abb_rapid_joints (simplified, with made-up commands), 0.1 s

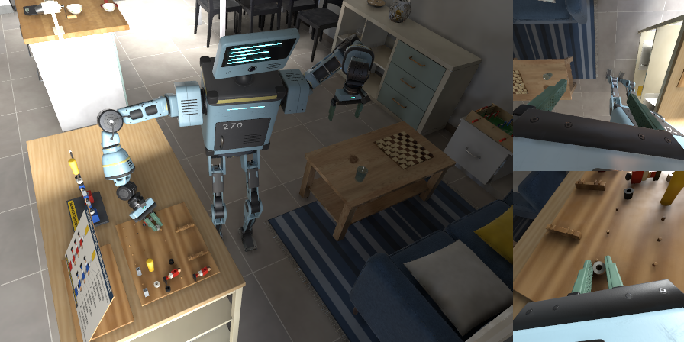R joints -52 103 9 97 -149 -22 36, 384 -449 27, 52 51 -68, 70 -72 0, 23. L joints 15 132 25 105 137 -97 28, 334 367 513, 0 0 -100, 0 -100 0, 110. Torso joints 487. Base. Camera 1423 -359 1403, -67 23 -71, 25 97 8
T_ROB_R: MoveAbsJ [-52.2,103.4,8.8,97.4,-148.9,-22.5,35.9], v10, fine, tool0;
T_ROB_R: g_MoveTo 23.1;
T_ROB_L: MoveAbsJ [14.7,132.2,24.8,105.0,137.3,-97.2,27.9], v10, fine, tool0;
T_ROB_L: g_MoveTo 110.0;
Set_torso [486.6];
Set_base [0.0,0.0,0.0];

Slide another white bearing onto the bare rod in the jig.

T_ROB_R: MoveAbsJ [-52.1,103.4,8.7,97.4,-148.9,-22.5,35.9], v10, fine, tool0;
T_ROB_R: g_MoveTo 0.1;
Set_base [0.1,-0.1,0.0];
